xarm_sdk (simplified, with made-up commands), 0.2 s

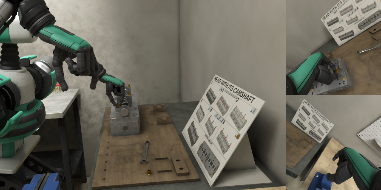R 347 -346 1216, 0 0 -100, 100 1 0, 30, tips 15 16 125, 15 78 126, 6 44 74, -10 40 66, -22 39 59. L 406 178 1014, 5 1 -100, -99 -16 -5, 2, tips 15 -33 124, 16 -56 125, 7 -45 63, -10 -43 56, -22 -41 51. Base. Camera 461 -945 1341, 5 97 -26, 100 -6 -5
right.set_servo_cartesian([347.3, -346.4, 1215.5, 180.0, 0.2, 90.4])
right.set_gripper_position(268)
right.move_thumb(14.7, 15.5, 124.6)
right.move_index(15.0, 77.8, 125.7)
right.move_middle(6.2, 43.7, 73.9)
right.move_ring(-9.8, 40.2, 65.8)
right.move_little(-21.5, 39.2, 59.5)
left.set_servo_cartesian([405.8, 177.5, 1014.3, -177.3, 0.3, -81.0])
left.set_gripper_position(20)
left.move_thumb(14.9, -33.4, 124.3)
left.move_index(16.0, -56.3, 125.2)
left.move_middle(6.8, -45.1, 62.5)
left.move_ring(-10.1, -43.3, 55.6)
left.move_little(-21.8, -41.4, 50.9)
base.move(0.0, 0.0, 0.0)

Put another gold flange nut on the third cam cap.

right.set_servo_cartesian([347.7, -346.6, 1215.3, 180.0, 0.2, 90.5])
right.set_gripper_position(269)
right.move_thumb(14.7, 15.6, 124.6)
right.move_middle(6.1, 44.0, 74.1)
right.move_ring(-9.8, 40.2, 66.0)
right.move_little(-21.4, 39.3, 59.5)
left.set_servo_cartesian([412.3, 177.2, 1013.9, -177.3, 0.2, -80.8])
left.set_gripper_position(2)
left.move_thumb(17.8, -47.5, 120.3)
left.move_index(18.0, -45.3, 121.2)
left.move_ring(-10.3, -43.6, 55.4)
left.move_little(-21.4, -41.3, 50.9)
base.move(-3.5, 0.1, 0.0)
